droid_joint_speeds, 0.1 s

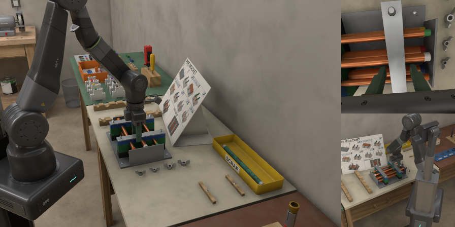R joints -64 33 108 0 39 17, 288 311 91, 0 0 -100, 72 -69 0, 46. Torso joints 517. Base. Camera 851 -603 724, -37 81 -45, 91 42 2

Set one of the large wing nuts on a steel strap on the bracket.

[0.03, -0.20, -0.08, 0.00, 0.28, -0.04, 0.59, 0.000, 0.000, 0.000, 0.00]
